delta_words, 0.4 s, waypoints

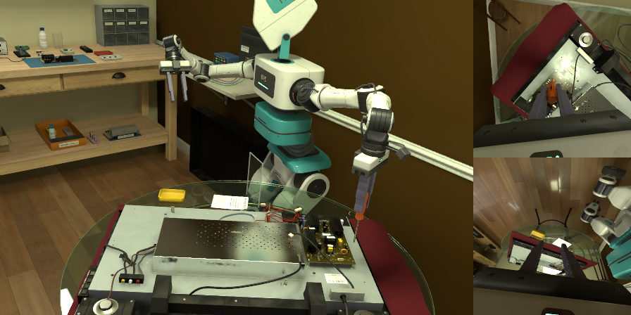R -213 580 1838, 20 82 -54, 93 0 36, 46. L 397 626 1084, 0 100 0, -64 0 -77, 23. Base. Camera 888, 3 42 91, 100 -6 0

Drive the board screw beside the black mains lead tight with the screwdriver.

R right 0 tipaway 0 L right 1 down 12 near 25 ccw 47 close 22 B500500500
